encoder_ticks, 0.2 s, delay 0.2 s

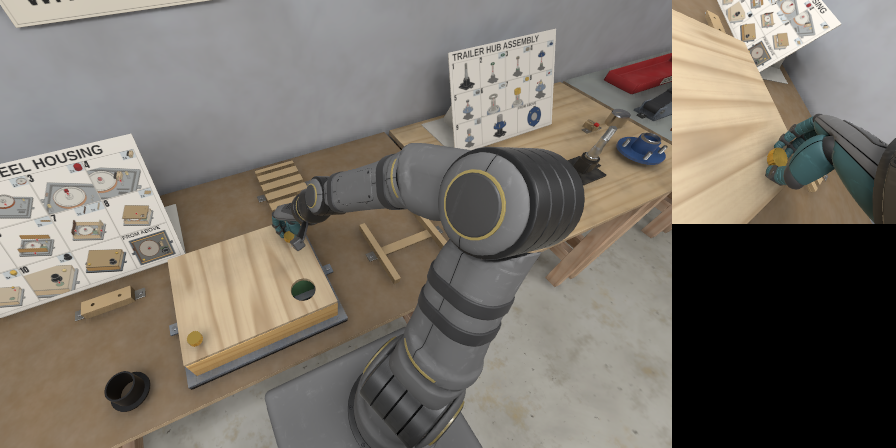R joints 72 20 72 130 3 11 -36, 449 40 901, 1 0 -100, 89 46 0, 21, tips 12 22 104, 20 56 106, 3 55 105. Torso joints 517. Base. Camera 9 128 1483, 57 -26 -78, -41 -91 0
2863,2272,2867,3531,2081,2172,1636,21,12,22,104,20,56,106,3,55,105,517,0,0,2048

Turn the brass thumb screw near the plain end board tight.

2817,2622,2892,3290,1876,2587,1221,31,12,17,104,19,61,105,3,61,105,516,0,0,2048
